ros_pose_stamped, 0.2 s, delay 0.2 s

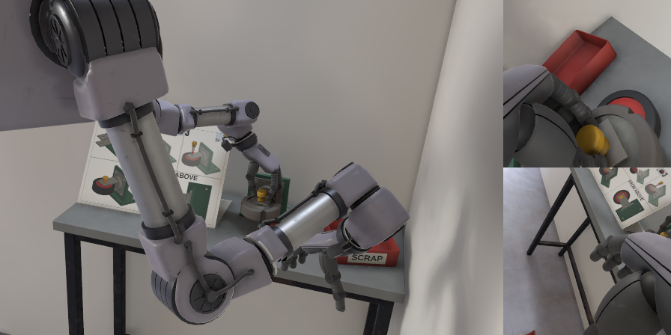R 427 -236 169, 0 1 -100, -2 100 1, 96, tips 15 -24 117, 27 119 116, 5 120 117, -18 120 114, -42 114 94. L 639 222 118, 0 0 -100, -67 74 0, 22, tips 15 -27 124, 22 -65 126, 5 -64 125, -12 -64 122, -32 -66 110. Base. Camera -187 -839 744, 55 74 -38, 82 -56 9
right_pose: {position: {x: 0.4265, y: -0.2358, z: 0.1691}, orientation: {x: 0.009, y: -1.000, z: -0.003, w: 0.001}}
right_gripper: {position: 0.0960}
right_thumb: {thumb_x: 0.0150, thumb_y: -0.0239, thumb_z: 0.1171}
right_index: {index_x: 0.0274, index_y: 0.1187, index_z: 0.1157}
right_middle: {middle_x: 0.0050, middle_y: 0.1196, middle_z: 0.1173}
right_ring: {ring_x: -0.0175, ring_y: 0.1200, ring_z: 0.1135}
right_little: {little_x: -0.0424, little_y: 0.1139, little_z: 0.0943}
left_pose: {position: {x: 0.6393, y: 0.2218, z: 0.1181}, orientation: {x: -0.359, y: 0.933, z: 0.001, w: 0.001}}
left_gripper: {position: 0.0220}
left_thumb: {thumb_x: 0.0149, thumb_y: -0.0274, thumb_z: 0.1244}
left_index: {index_x: 0.0221, index_y: -0.0652, index_z: 0.1257}
left_middle: {middle_x: 0.0050, middle_y: -0.0637, middle_z: 0.1252}
left_ring: {ring_x: -0.0123, ring_y: -0.0641, ring_z: 0.1218}
left_little: {little_x: -0.0321, little_y: -0.0664, little_z: 0.1096}
base: {forward: 0.0000, left: 0.0000, turn_left: 0.000}

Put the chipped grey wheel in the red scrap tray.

right_pose: {position: {x: 0.4264, y: -0.2357, z: 0.1691}, orientation: {x: 0.009, y: -1.000, z: -0.003, w: 0.001}}
right_thumb: {thumb_x: 0.0148, thumb_y: -0.0262, thumb_z: 0.1160}
right_index: {index_x: 0.0272, index_y: 0.1189, index_z: 0.1164}
right_middle: {middle_x: 0.0050, middle_y: 0.1196, middle_z: 0.1172}
right_ring: {ring_x: -0.0175, ring_y: 0.1198, ring_z: 0.1139}
right_little: {little_x: -0.0422, little_y: 0.1140, little_z: 0.0942}
left_pose: {position: {x: 0.6392, y: 0.2221, z: 0.1181}, orientation: {x: -0.359, y: 0.933, z: 0.001, w: 0.001}}
left_gripper: {position: 0.0146}
left_thumb: {thumb_x: 0.0158, thumb_y: -0.0372, thumb_z: 0.1221}
left_index: {index_x: 0.0216, index_y: -0.0591, index_z: 0.1239}
left_middle: {middle_x: 0.0050, middle_y: -0.0587, middle_z: 0.1252}
left_ring: {ring_x: -0.0121, ring_y: -0.0575, ring_z: 0.1218}
left_little: {little_x: -0.0307, little_y: -0.0590, little_z: 0.1096}
base: {forward: 0.0003, left: 0.0001, turn_left: 0.000}
